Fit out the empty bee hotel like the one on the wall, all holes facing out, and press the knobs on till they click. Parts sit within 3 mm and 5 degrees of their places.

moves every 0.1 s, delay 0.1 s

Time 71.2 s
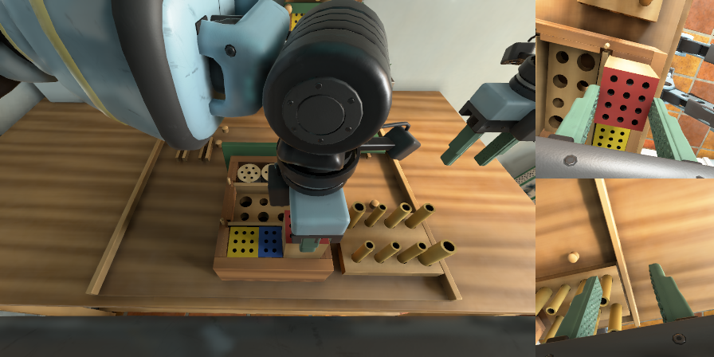C553 R586571313499600499600501498049e636532257 L513575283507600500498500400051e434515298 E500553

L500526500
L500525500
L500519500e502508502
L500511500e502501500
Le501500500
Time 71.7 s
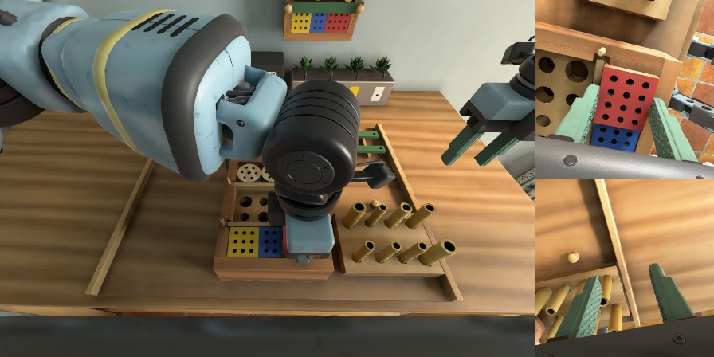C553 R586571313499600499600501498049e636532257 L513586283507600500498500400051e434521300 E500553

hold
hold
R500501500500500500484 L500501500500500500510
hold
hold
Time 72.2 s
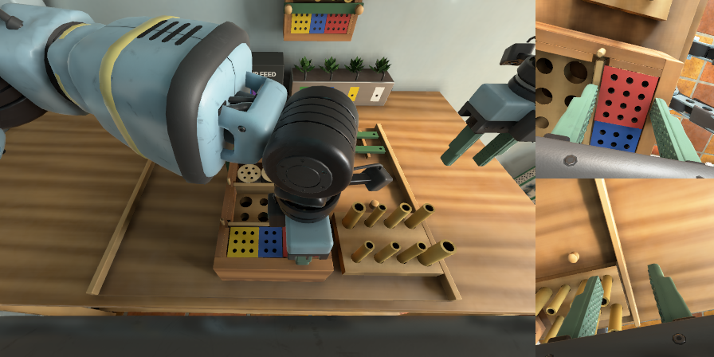C553 R586571313499600500600501498039e636532257 L513587283507600500498500400060e435522300 E500553

hold
R499500501500498500500 L500497500
R493502508500490500500 L497483501500498500500
R486505517500481500500 L492468503500496500500
R482510523500475500500 L480464507500491500500
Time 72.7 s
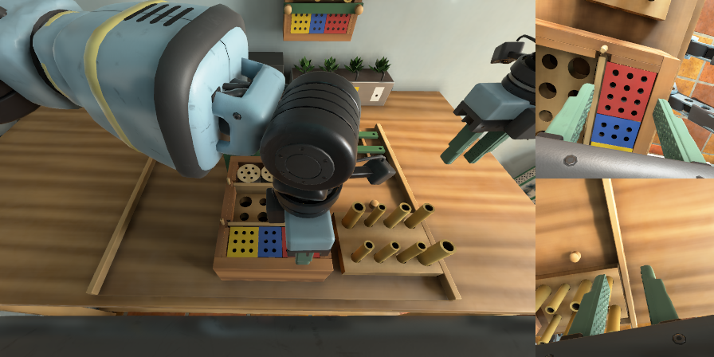C553 R584572316499600500600501508033e635532258 L512582283507600500500500400061e434520300 E500553

R480514525500472500500 L468468511500485501500e466481490
R479516526500471500500 L457480515500479501500e457487488
R479516526500471500500 L451492517499476501500e452493486
R479516525500471500500 L449499518499475501500
R480516525501471500500 L450500518500476502500
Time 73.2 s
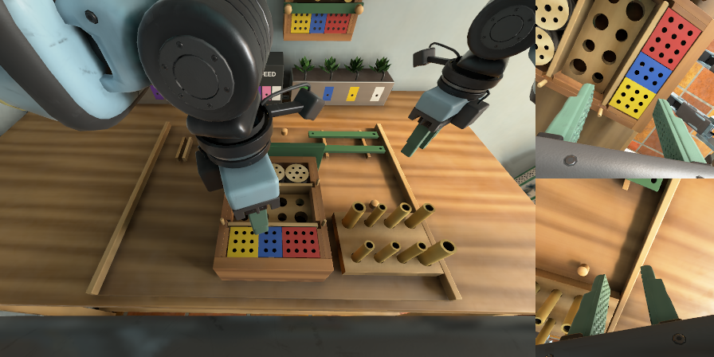C553 R574579329499600499582501557033e626534272 L492571290506600502533500406061e415513294 E500553

R480517525501471500500 L449500518499476502500
R480516525501471500500e477505522 L449500517499476501500
R480516526500471500500e476503521 L448501517499475501500e458505475
R479515526501471500500 L449501517499475501500e463504474
R479516526501471500500 L449499518500475501500e465503472
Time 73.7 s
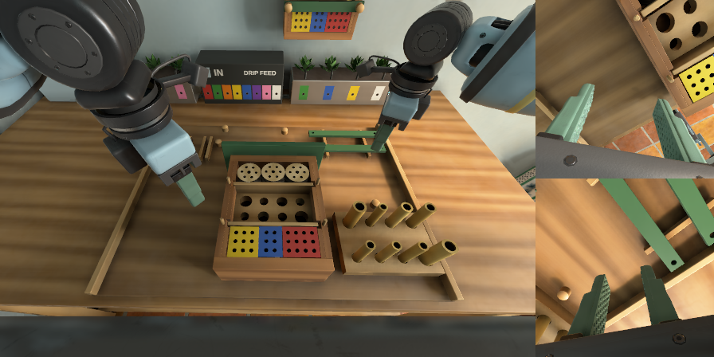C553 R563588343500600499541501591033e614536284 L465571300503600502572500431061e390515283 E500553

R481519523500472500500 L449501517499476501500
R485518519501478500500 L449500518499476501500
R490518513501485500500 L449500517499475501500
R495512507500492500500 L451500516499476501500
L453500516499477501500
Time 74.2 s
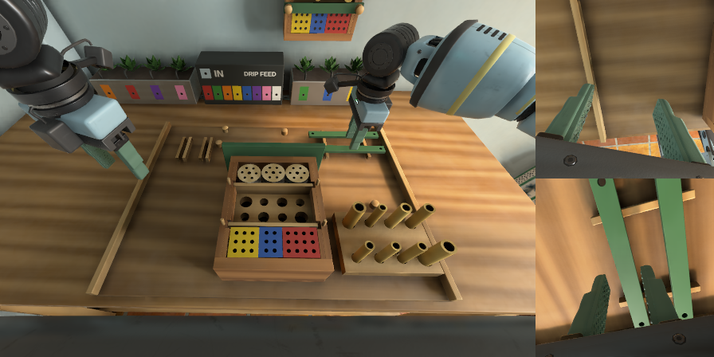C553 R555597353500600499503501600033e602541292 L438571309501600501595500470061e373520269 E500553

L458501514499480501500e487504482
L465502512499483501500
L481501507500490500500
L494500502
L500500500
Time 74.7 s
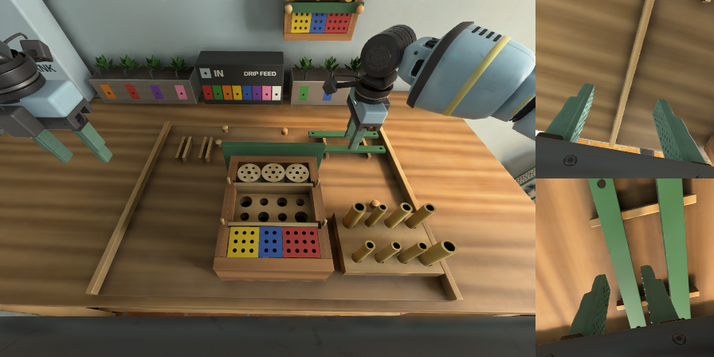C553 R555598353500600499502501600033e601541292 L421571315500600500600500499061e367523260 E500553

hold
hold
hold
R500506499
R500512499
R500515500
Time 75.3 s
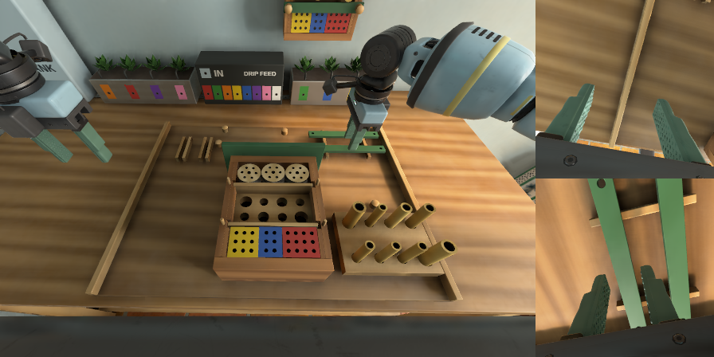C553 R555598353500600499502501600033e601542292 L421571315500600500600500498061e366523260 E500553

R500513501
R500509500
hold
hold
hold
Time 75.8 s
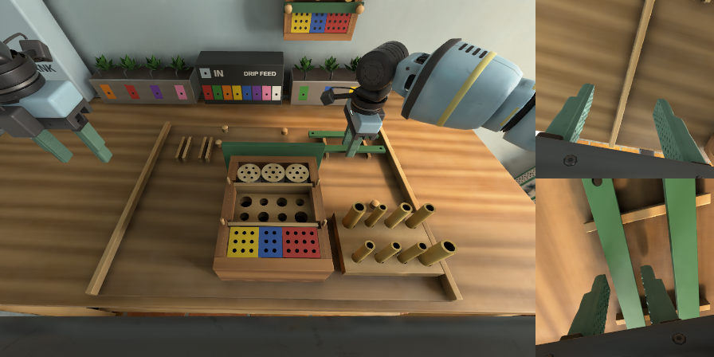C553 R555604353500600499502501600033e601545292 L421571315500600500600500498061e366523260 E500553

R500499500501500500467
hold
R500500500500500500500
hold
R500493500
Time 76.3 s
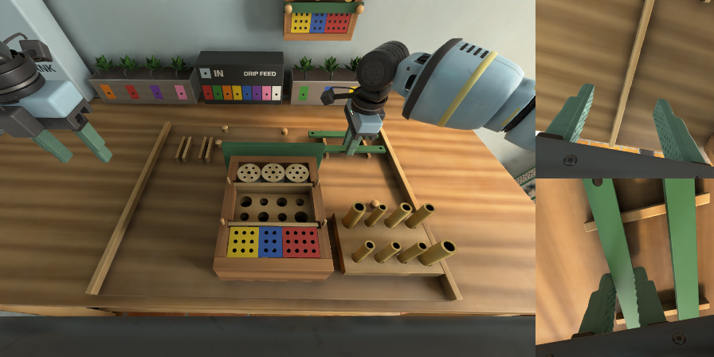C553 R555604353500600500502500600020e601545292 L421571315500600500600500498061e366523260 E500553

R500480500e501487499
R497466497
R491456492
R482455486
R474459480
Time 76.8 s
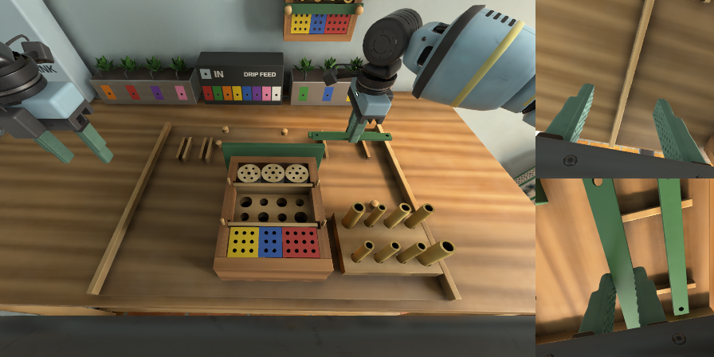C553 R552589351500600500502500600020e602539292 L421572315500600500600500498061e366523260 E500553

R468468474e493483502
R464476471e490483503
R461482469
R459486468
R459489467
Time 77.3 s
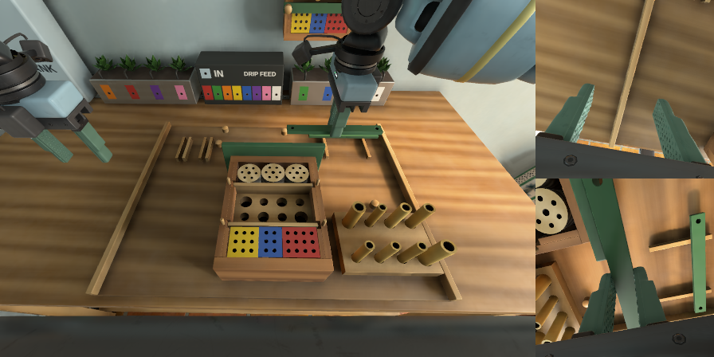C553 R533574336500600500502500600020e597529293 L421571315500600500600500498061e366523260 E500553

R458488467
R458490467
R459494467e473489506
R462504470e475495506
R470519476e480505506
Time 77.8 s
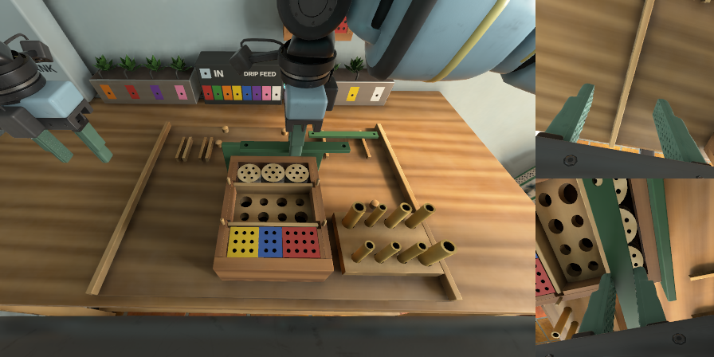C553 R511569319501600500502500600020e585525297 L421571315500600500600500498061e366523260 E500553

R480527485
R491526493
R497517498
R500508500
hold
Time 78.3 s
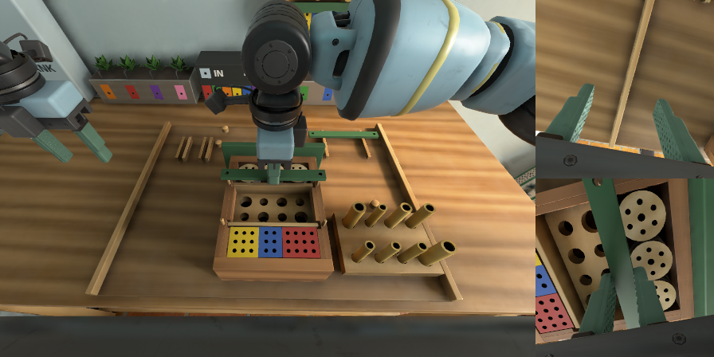C553 R503580313501600500502500600020e578529299 L421571315500600500600500498061e366523260 E500553

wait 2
R500501500
R500502500
R500504500
R500505500
R500506500
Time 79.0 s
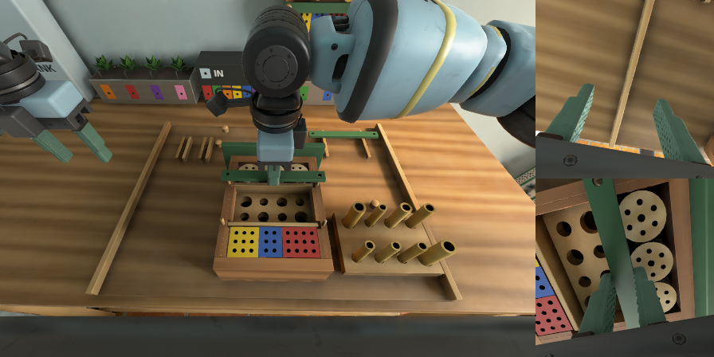C553 R503581313501600500502500600020e579530299 L421571315500600500600500498061e366523260 E500553

R500506500
R500506500
R500505500
R500505500
R500505500
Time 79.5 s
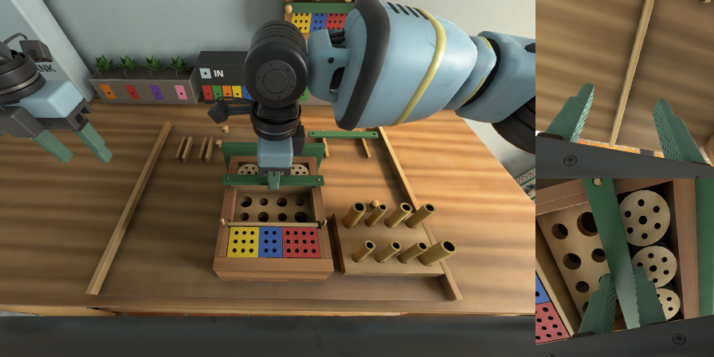C553 R503584313501600500502500600020e579532300 L421571315500600500600500498061e366523260 E500553

R500504500
R500503500
hold
hold
hold
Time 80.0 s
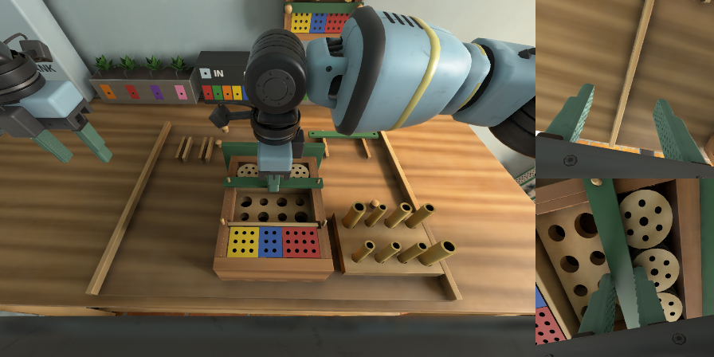C553 R503586313501600500502500600020e579533300 L421571315500600500600500498061e366523260 E500553

R500500500500500500513
hold
hold
hold
R502492502
R505477506
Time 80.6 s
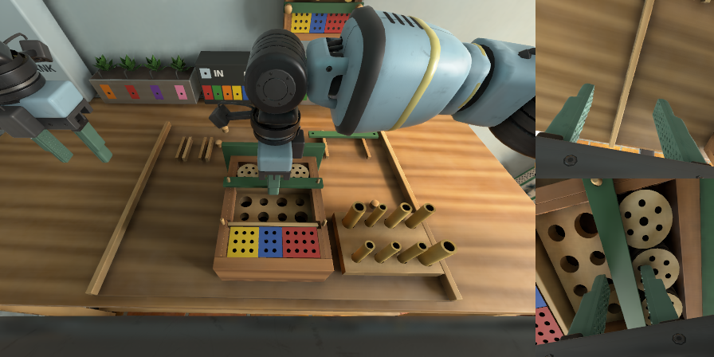C553 R503586313501600500502500600033e579533300 L421571315500600500600500498061e366523260 E500553

R514470515
R524476526
R532486534e520494494
R535495537e520498494
R536500539e517501495
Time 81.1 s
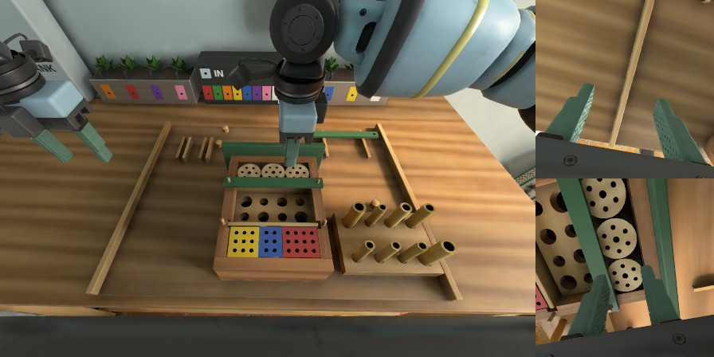C553 R513575323500600500502500600033e585529298 L421571315500600500600500498061e366523260 E500553

R536502539
R536501539
R536502538
R536503538
R536504539
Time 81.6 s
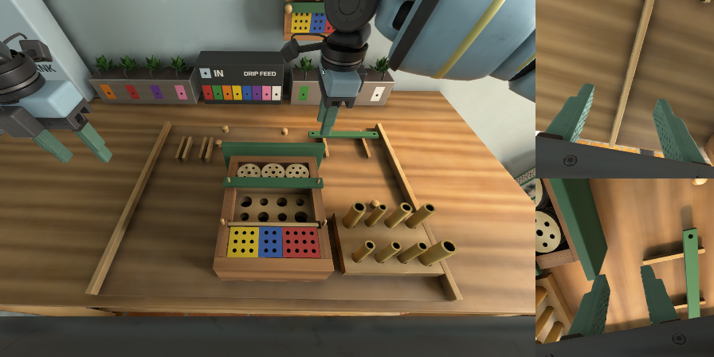C553 R533575344500600499502501600033e592530296 L421571315500600500600500498061e366523260 E500553

R535510538e496502502
R533517536
R528526531
R521537524
R513539516
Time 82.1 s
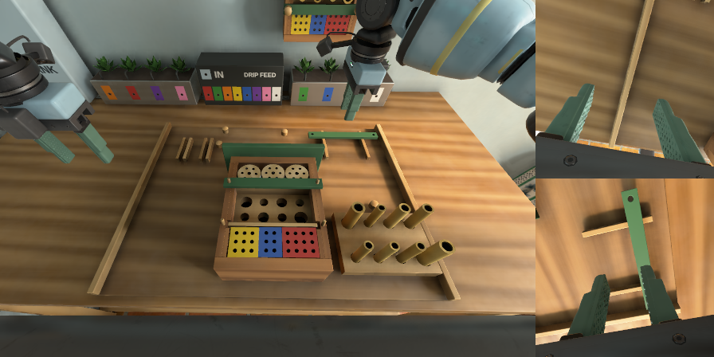C553 R551584363500600499502501600033e589535297 L421572315500600500600500498061e366524260 E500553

R506536508
R502524502
R500510500
R500502500
hold
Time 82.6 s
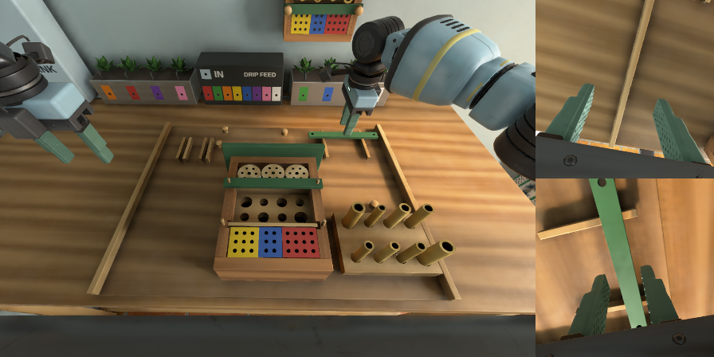C553 R555598367500600500502500600033e588542298 L421572315500600500600500498061e366524260 E500553

hold
R499506500
R500512500
R500515500
R500514500
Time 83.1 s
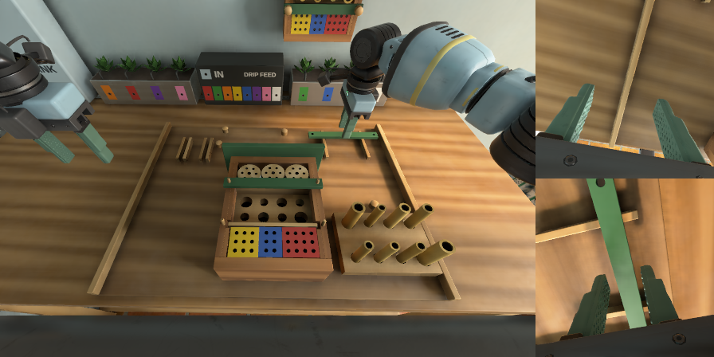C553 R555602367500600500502500600033e588544298 L421572315500600500600500498061e366524260 E500553

R500508500
hold
hold
R500500500500500500467
hold
hold
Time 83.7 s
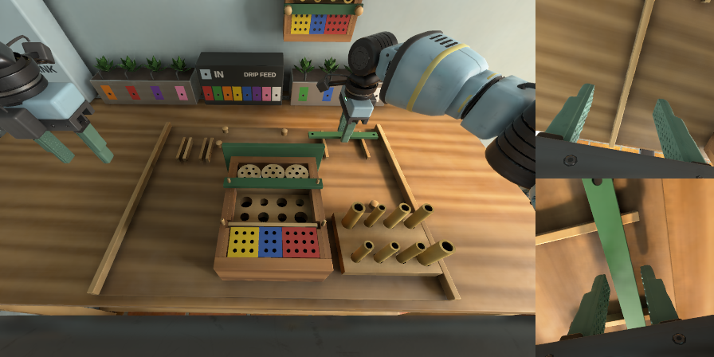C553 R555605367500600500502500600031e587546298 L421572315500600500600500498061e366524260 E500553

hold
R499498499
R499486499
R498472497e504483500
R494460490e509477497
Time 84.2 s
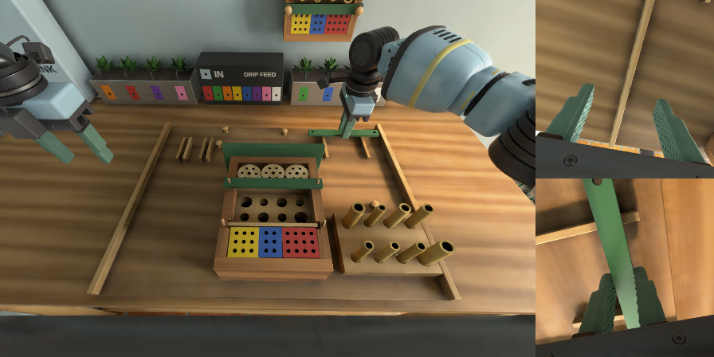C553 R555600367500600500502500600020e588545298 L421572315500600500600500498061e366523260 E500553

R489455482e511478496
R481458473e512480495
R477468465e512482494
R473476460
R471482458
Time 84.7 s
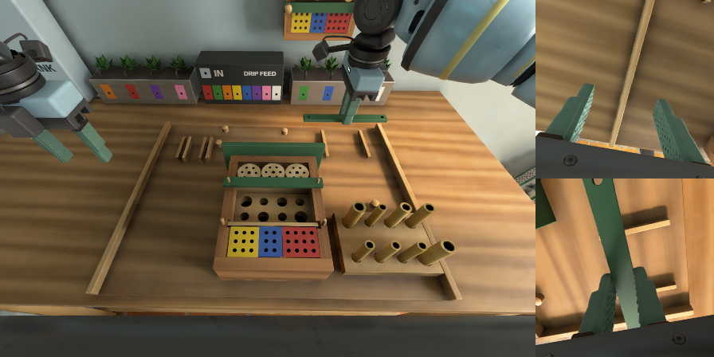C553 R546580354500600500502499600020e594534295 L421572315500600501600500498061e366524260 E500553

R470489455
R470487455
R469488454e498491500
R469489455e494489501
R469490455e491491502
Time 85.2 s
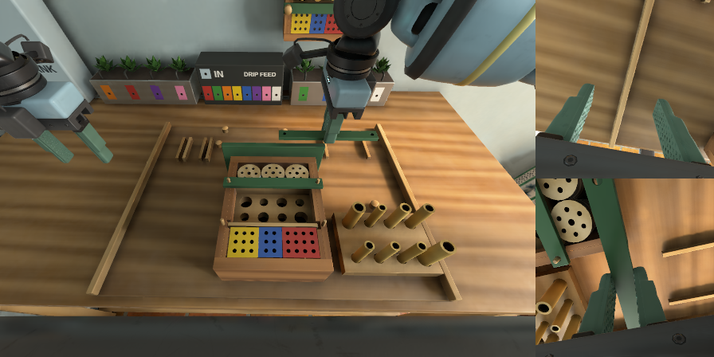C553 R529573330501600500502500600020e596528293 L421571315500600500600500498061e366523260 E500553

R470488456e487489503
R470490456e483489504
R469490455e480490505
R469495454e479491505
R470502456
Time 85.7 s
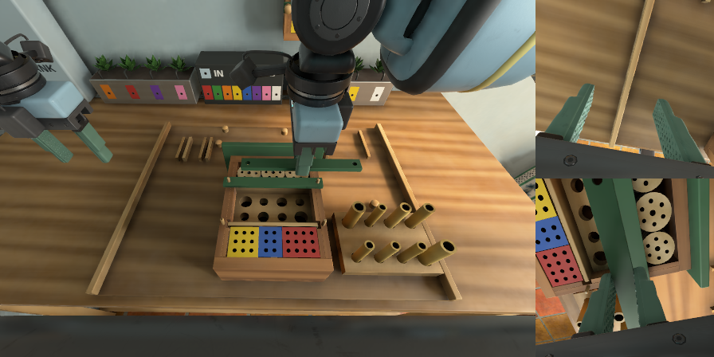C553 R513568306501600500502500600020e589523295 L421572315500600500600500498061e366524260 E500553

R476518465
R482528475
R490530486
R497524494
R500513499
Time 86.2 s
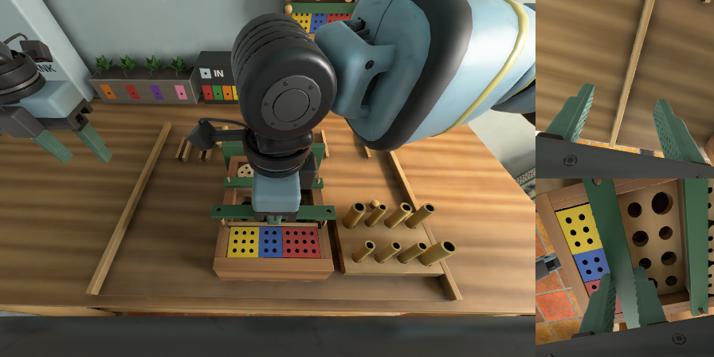C553 R503578292501600500502500600020e579525298 L421571315500600500600500498061e366523260 E500553

R500505500
hold
hold
hold
R500501500
R500503500
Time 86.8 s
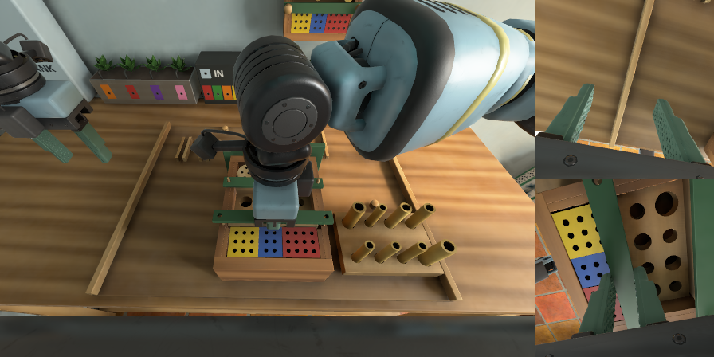C553 R503581292501600500502500600020e579527299 L421571315500600500600500498061e366523260 E500553

R500505500
R500506500
R500506500
R500506500
R500506501
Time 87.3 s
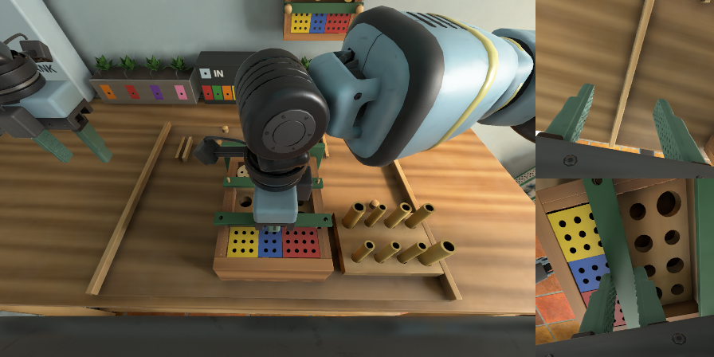C553 R503583292501600500502500600020e579529299 L421571315500600500600500498061e366523260 E500553

R500505501e501500500
R500505500e501500500
R500505500
R500504500
hold
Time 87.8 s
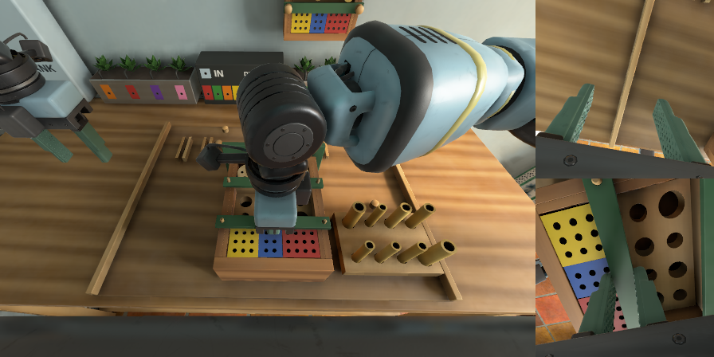C553 R503586292501600500502500600020e579530299 L421571315500600500600500498061e366523260 E500553

hold
hold
R500500500500500500510
R500500500500500500507
hold
hold
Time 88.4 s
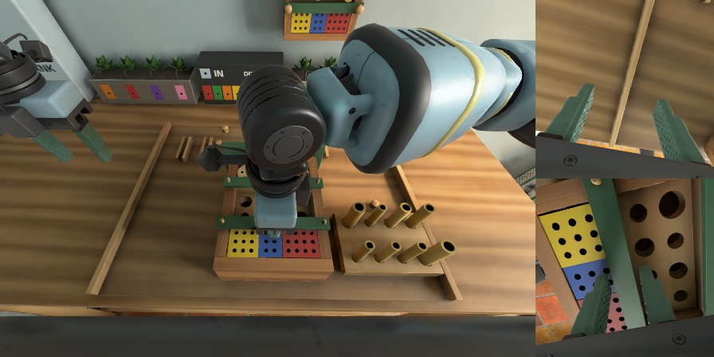C553 R503586292501600500502500600028e579530299 L421571315500600500600500498061e366523260 E500553

R502491500500502500500
R506476501500504500500
R518470503500511500500
R534477505500521500500e535486488
R546489507500527500500e546492483
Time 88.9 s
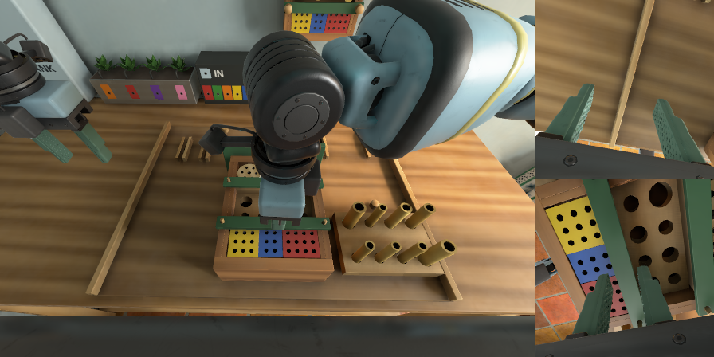C553 R506578292501600500510500600027e583526298 L421571315500600500600500498061e366523260 E500553

R551498508500530500500e550497479
R551503507499531500500
R550502507500531500500
R550504507500531499500
R549504507500530499500
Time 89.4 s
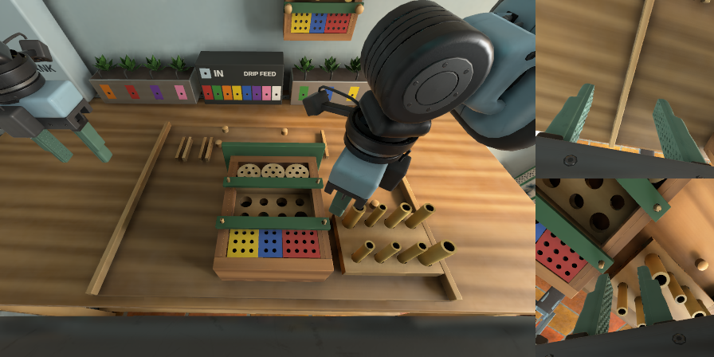C553 R532576296500600500561500580027e609525286 L421571315500600500600500498061e366523260 E500553

R542506506499526500500e534505471
R530511505500519500500
R518510503500511500500
R507506501
hold
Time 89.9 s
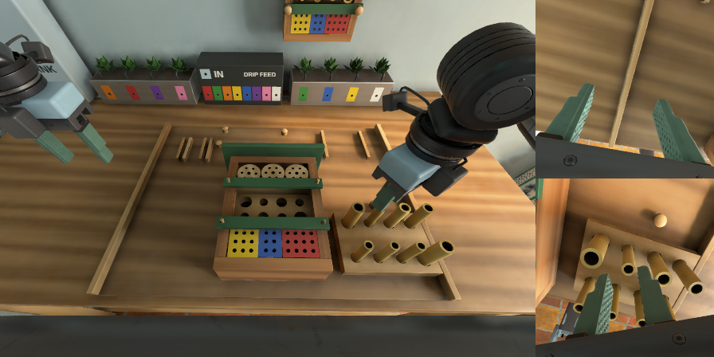C553 R552581299499600499588501548027e624530273 L421572315500600500600500498061e366524260 E500553

R499500500500500499500
hold
hold
R500508501500500500497
R500516501500500500497
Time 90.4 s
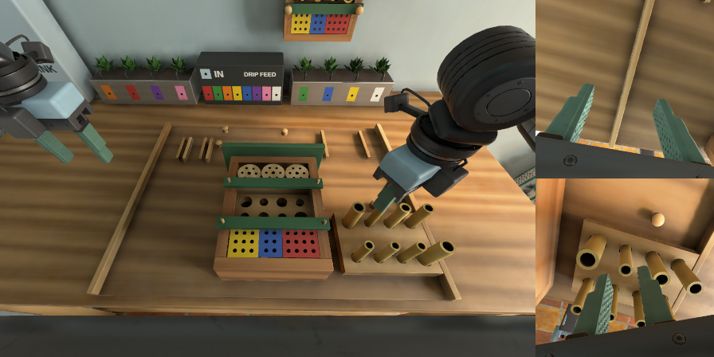C553 R552581299500600499588500548027e624530273 L421572315500600500600500498061e366523260 E500553

R501519500
R500517500
R500511500
hold
hold
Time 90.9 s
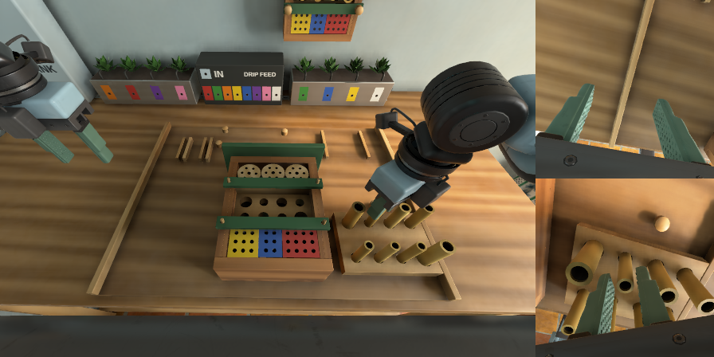C553 R552589299500600499588500548024e625534274 L421572315500600500600500498061e366523260 E500553

hold
R500500500500500500476
hold
hold
hold
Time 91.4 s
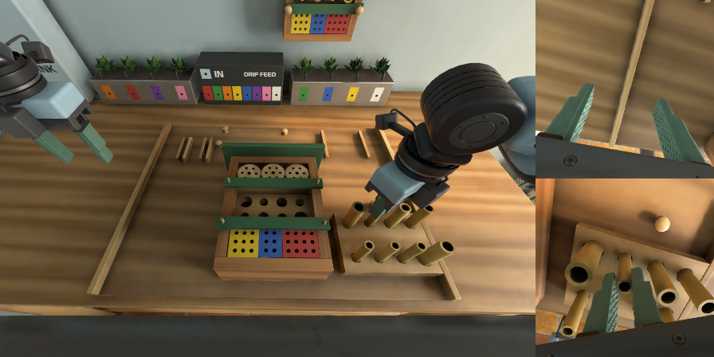C553 R552589299500600499588500548014e625534274 L421572315500600500600500498061e366523260 E500553

R500492500
R500479500
R500465500
R499453500e496475498
R493449502500503500500
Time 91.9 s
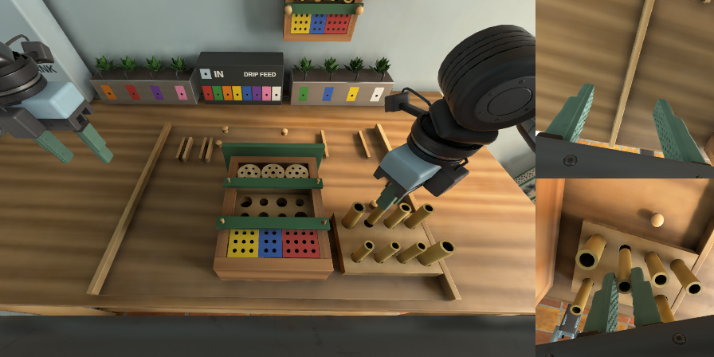C553 R552578299500600499588500548014e624530273 L421572315500600500600500498061e366523260 E500553

R483452504500507500500
R470463507500512500500
R458481509500518500500
R450498510500521500500e457483527
R447508510500522500500e454486526
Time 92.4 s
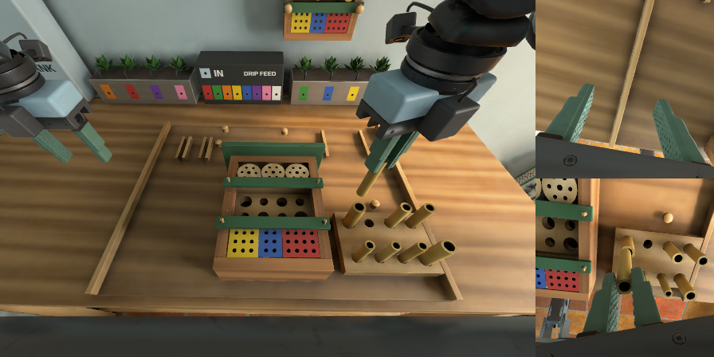C553 R537559302500600499596500528014e613517280 L421571315500600500600500498061e366523260 E500553

R452516509501520500500
R461524508501516501500
R473527506500511501500
R487525503500506501500
R497518501
